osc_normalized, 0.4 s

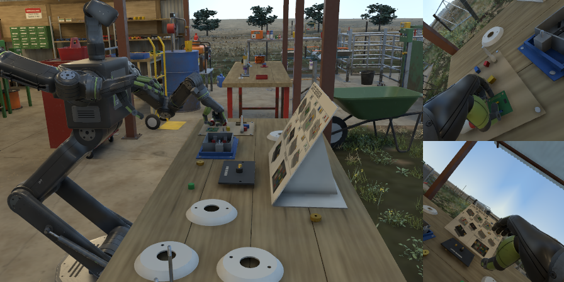R 329 -400 245, 67 19 -71, 69 18 70, 70, tips 15 5 125, 21 89 126, 4 89 125, -12 90 122, -27 91 108. L 439 225 14, -9 -2 -100, -100 -2 9, 6, tips 17 -32 107, 18 -62 108, 6 -44 75, -10 -41 66, -21 -39 60. Base. Camera 636 -1460 460, -12 95 -29, 99 12 -3

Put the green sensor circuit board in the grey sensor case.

[0.000, 0.000, 0.000, 0.000, 0.000, 0.000, -0.44, 0.000, 0.000, 0.000, 0.000, 0.000, 0.000, 0.000, 0.000, 0.000, 0.000, 0.000, 0.000, 0.000, 0.000, 0.000, -0.006, -0.007, -0.066, 0.000, 0.000, 0.000, 0.88, 0.000, 0.000, 0.000, 0.000, 0.000, 0.000, 0.000, 0.000, 0.000, 0.000, 0.000, 0.000, 0.000, 0.000, 0.000, 0.000, 0.000, 0.000]
